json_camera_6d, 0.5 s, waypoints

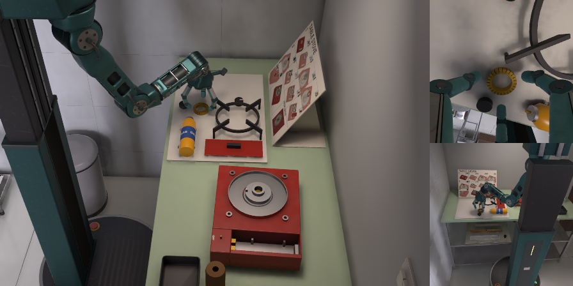R -52 -154 2045, 0 71 70, -17 69 -70, 77, tips 0 -47 153, 41 23 152, -40 23 152. Base. Camera 1370, 1 -71 -70
{"arm": {"position": [-0.052, -0.154, 2.045], "rotation": [0.986, 0.119, -0.117, -0.167, 0.692, -0.702], "gripper": 0.077, "thumb": [0.000, -0.047, 0.153], "index": [0.041, 0.023, 0.152], "middle": [-0.040, 0.023, 0.152]}, "base": [0.000, 0.000, 0.000]}

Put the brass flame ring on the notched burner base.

{"arm": {"position": [-0.052, -0.137, 2.062], "rotation": [0.986, 0.119, -0.117, -0.167, 0.693, -0.702], "gripper": 0.077, "thumb": [0.000, -0.046, 0.152], "index": [0.041, 0.024, 0.152], "middle": [-0.041, 0.024, 0.152]}, "base": [0.000, 0.000, 0.000]}
